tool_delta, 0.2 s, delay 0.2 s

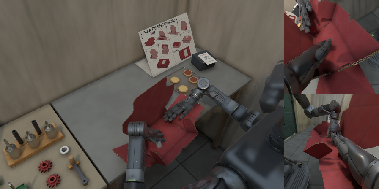R 214 959 752, -11 84 -53, -88 -33 -34, 30, tips 56 104 74, 27 143 97, 4 153 102, -17 145 97, -40 123 85. L 33 991 618, -13 98 -13, -62 -18 -77, 30, tips 55 -104 74, 27 -143 98, 3 -155 99, -17 -145 97, -40 -123 85. Base. Camera 1838, 0 71 71, 100 0 0

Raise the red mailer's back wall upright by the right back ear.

R497499504502502502499i500500501m500501499r500500499l498496505 L505504473495504501485t500500500i500499500m498532525r500500500l500500500 B500500500
